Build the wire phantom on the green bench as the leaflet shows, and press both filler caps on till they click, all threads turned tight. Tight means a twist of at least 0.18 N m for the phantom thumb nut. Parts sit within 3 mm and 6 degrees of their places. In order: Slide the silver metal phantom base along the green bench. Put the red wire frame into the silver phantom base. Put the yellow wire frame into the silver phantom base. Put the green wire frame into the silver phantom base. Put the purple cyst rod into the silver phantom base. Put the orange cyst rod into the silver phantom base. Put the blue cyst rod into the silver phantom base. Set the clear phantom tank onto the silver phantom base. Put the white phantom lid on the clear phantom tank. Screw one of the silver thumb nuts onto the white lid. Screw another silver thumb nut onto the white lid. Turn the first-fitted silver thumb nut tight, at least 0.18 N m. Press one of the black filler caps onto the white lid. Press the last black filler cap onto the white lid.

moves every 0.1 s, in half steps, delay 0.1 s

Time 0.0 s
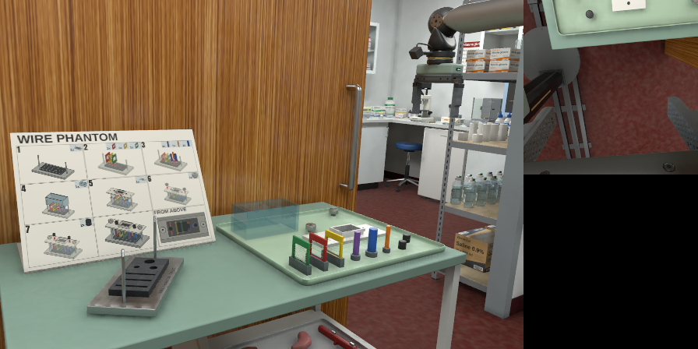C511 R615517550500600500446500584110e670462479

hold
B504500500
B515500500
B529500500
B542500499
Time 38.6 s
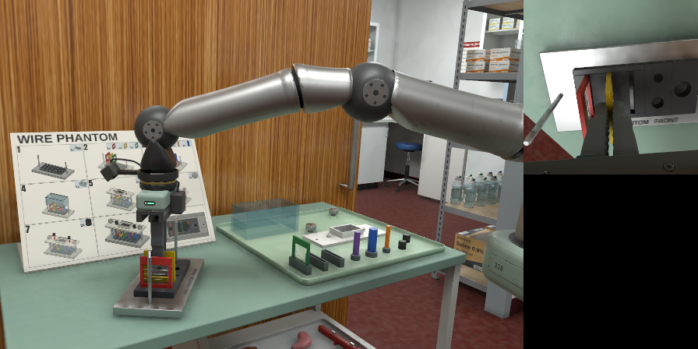C511 R458580440500600500502500600004e546503442

hold
R500502500500500500511
hold
hold
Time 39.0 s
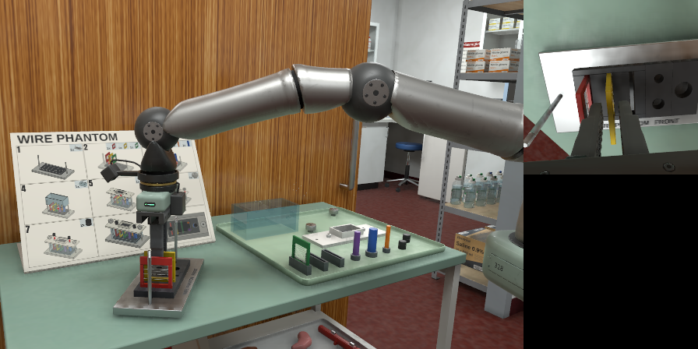C511 R458580440500600500502500600015e546503442

hold
R500490500
R500476500
R508460503500504500500
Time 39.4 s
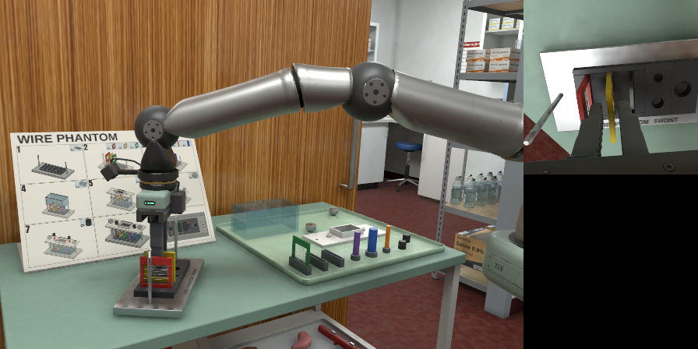C511 R458579440500600500502500600015e547503442

R523450511500510500500
R544450522500518500509
R565462533500528500500
R576478540500532500500
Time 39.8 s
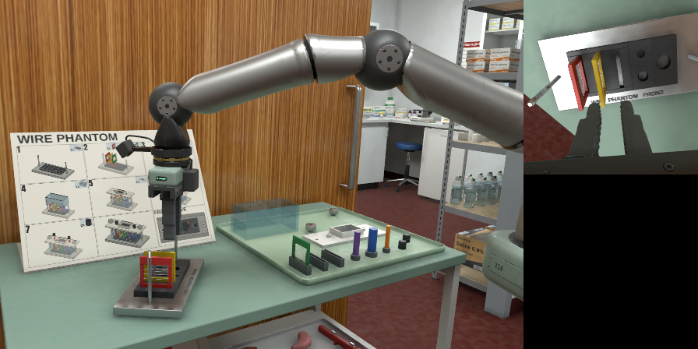C511 R465569444500600500513500599024e551489443

R580488541500534500500
R581496540500534500500
R581500540500534500500
R581502540499534499500
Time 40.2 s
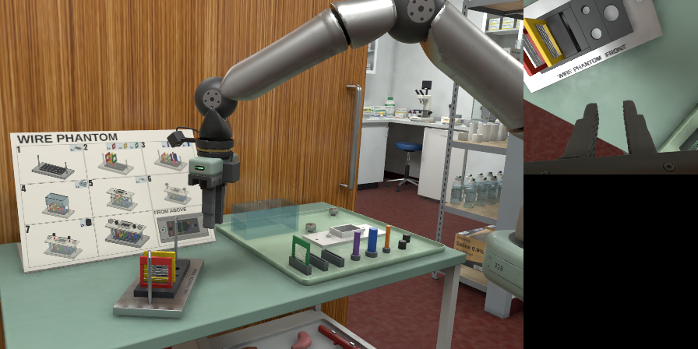C511 R483567453499600500538500592024e563469446

R581504540499534499500
R580506541501534499500
R580506541501534499500
R580508538499534499500
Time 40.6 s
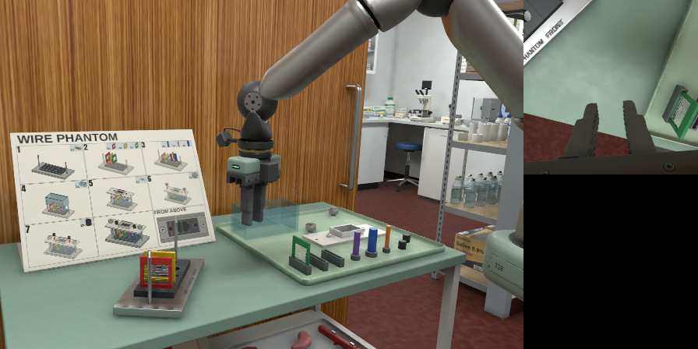C511 R501568462499600500561500579024e573458447

R581510540499534499500
R577516538501532499500
R569522535501528499500
R552526526499522499500
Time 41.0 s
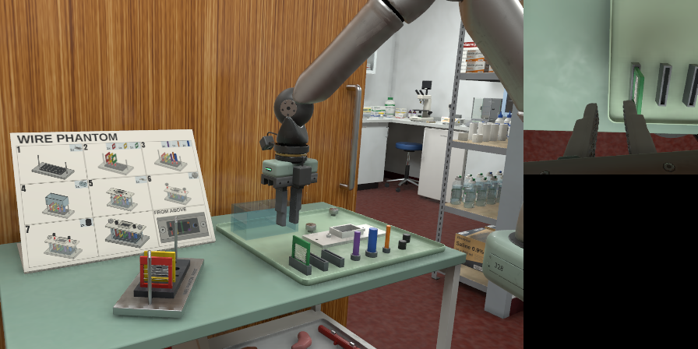C511 R518571471500600500579500561024e581451449

R530526516499514499500
R512518508
R504508502
hold
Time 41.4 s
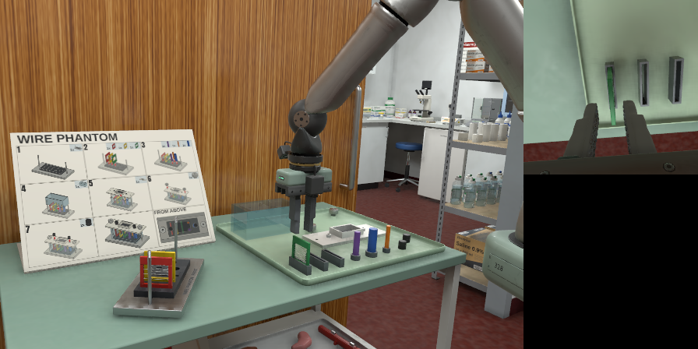C511 R524576474500600500584500554024e582451451

hold
R500516500
R499532501
R499536501
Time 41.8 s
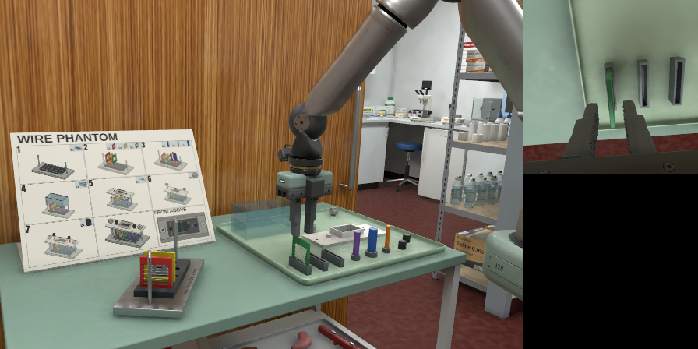C511 R525578474500600500584500554024e581452451

R500530500
R501518499
hold
hold
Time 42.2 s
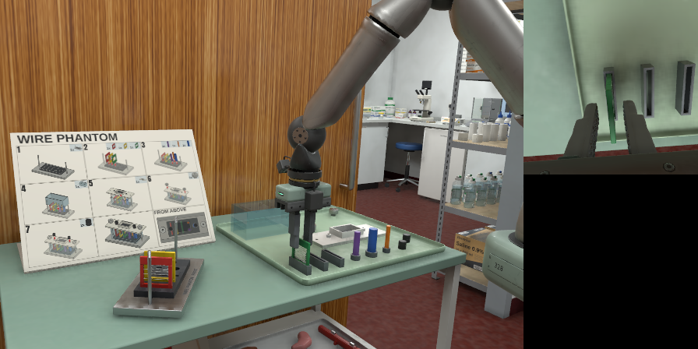C511 R524583474500600500584500554024e577455452

R500500500500500500476
hold
hold
hold
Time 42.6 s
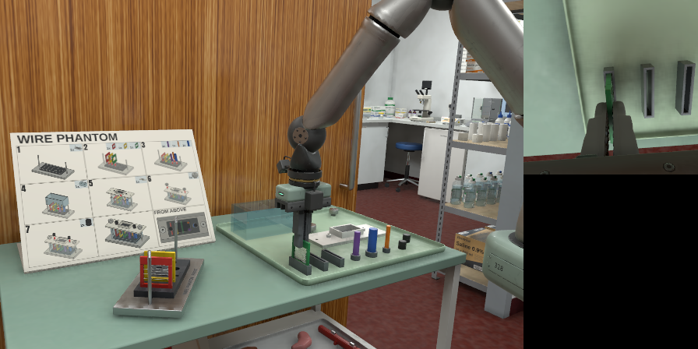C511 R524583474500600500584500554004e577455452

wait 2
R500482500
R500460500
R499432499
R496412496500496500500
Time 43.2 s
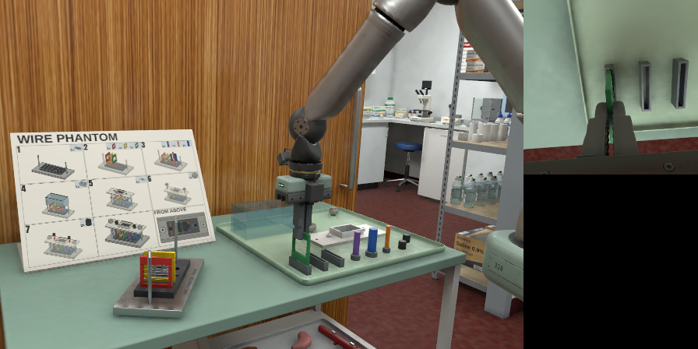C511 R525577474500600500584500554004e580453451

R487406488500488500500
R477416477500480500500
R465446467500472500500
R460478461500464500500
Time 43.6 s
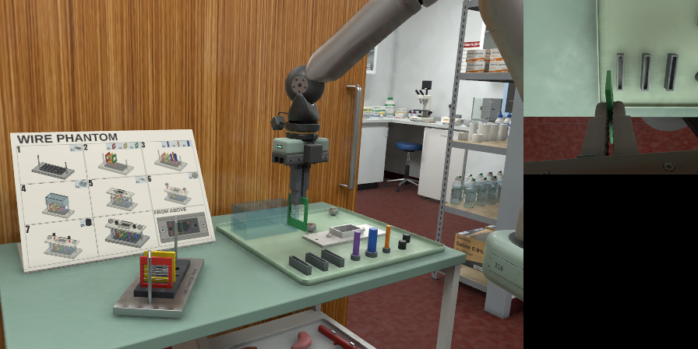C511 R521558470499600500577500563004e590446448

R451500460500462500500
R443512460500462500500
R431516462500464500500
R420516464500464500500
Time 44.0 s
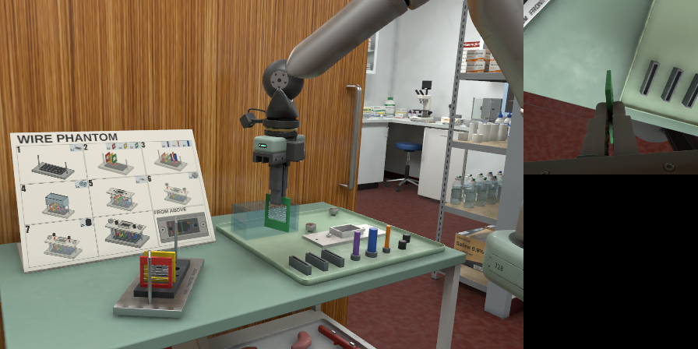C511 R509558461500600500556500583004e585449447

R410514465500464500500
R403512469500466500500
R397512472500468503500
R397514474500470503500
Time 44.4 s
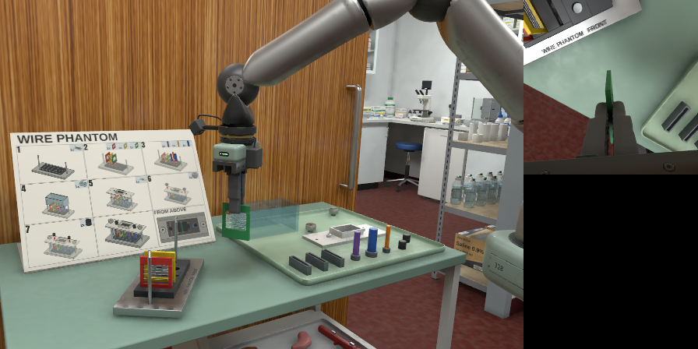C511 R488561454501600500532500595004e571461446

R399518477500470500500
R399526477500472500500
R410538481500476503500
R429546483500480503500
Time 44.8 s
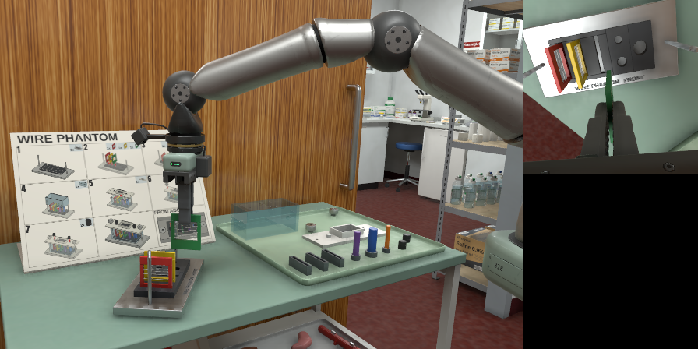C511 R464567448501600500508500600004e552488446

R458544492
R485536498
R497518500
hold
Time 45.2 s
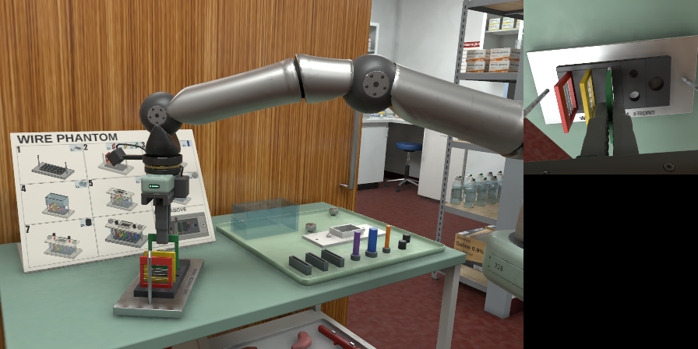C511 R458575447500600500503500600004e547499445

R500502500500498500500
hold
hold
R500504500
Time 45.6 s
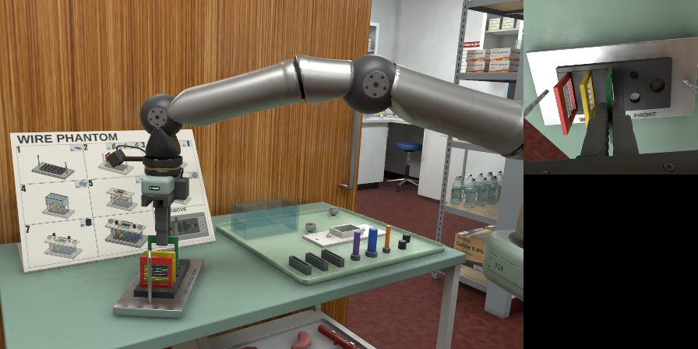C511 R458575447500600500502500600004e547499445

R501508499500502500500
R501510499
R500510500
R500510500
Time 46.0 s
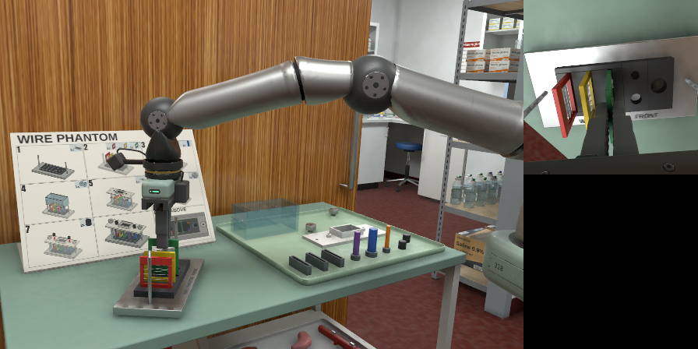C511 R459577447500600500503500600004e547500445

R500512500
R500512500
R500512500
R500508500
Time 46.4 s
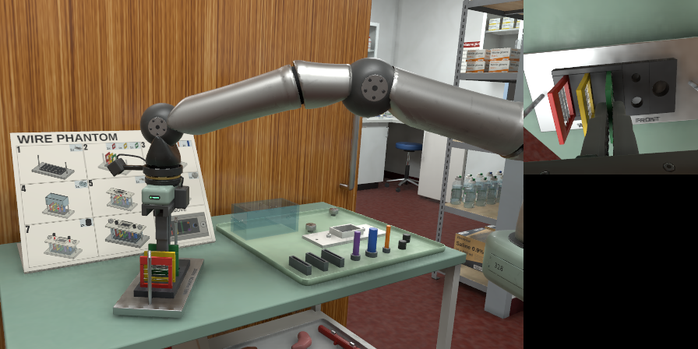C511 R458579447500600500503500600004e547501445

R500506500
hold
hold
R500502500500500500511
hold
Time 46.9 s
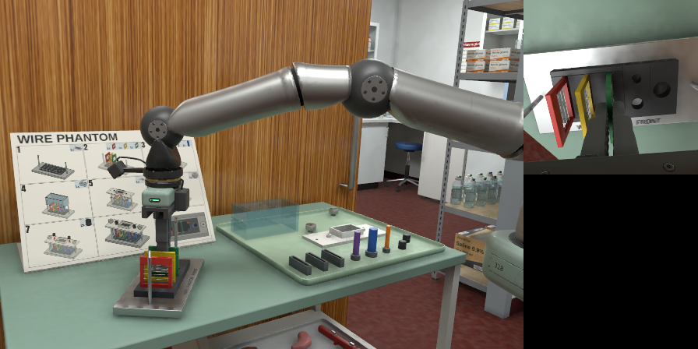C511 R459580447500600500503500600004e547501445

hold
hold
R500488500
R500472500
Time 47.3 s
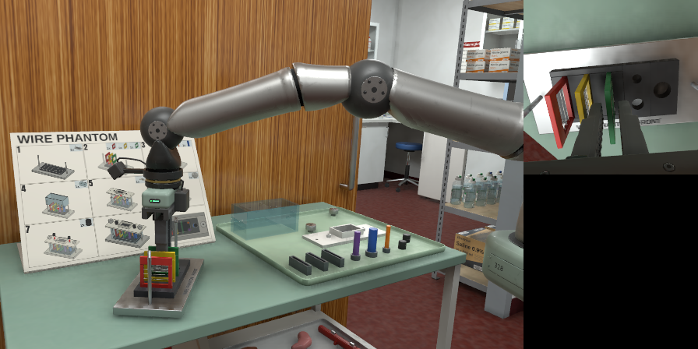C511 R459580447500600500503500600015e547501445

R510458505
R530448513
R555448526500500500515
R577462535
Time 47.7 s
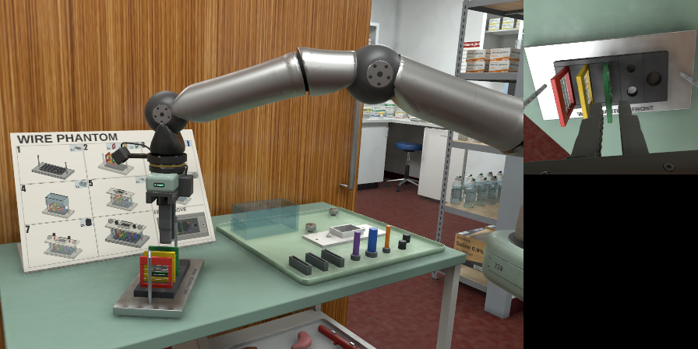C511 R463570449500600500503500600015e553486447

R588478542
R594488542
R597496542
R594500542
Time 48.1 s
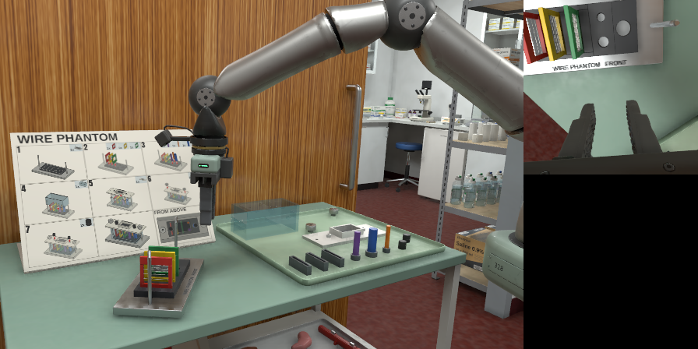C511 R483566458499600500503500600030e566466451

R594502542
R594502542
R595502544
R595502544
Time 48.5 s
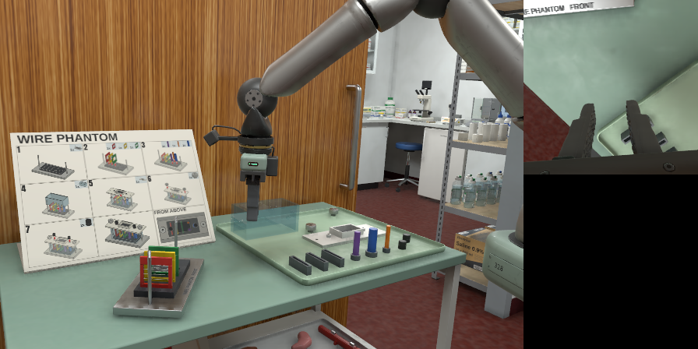C511 R501566466499600500503500600030e576457454

R594502542
R594502542
R594502542
R594502542
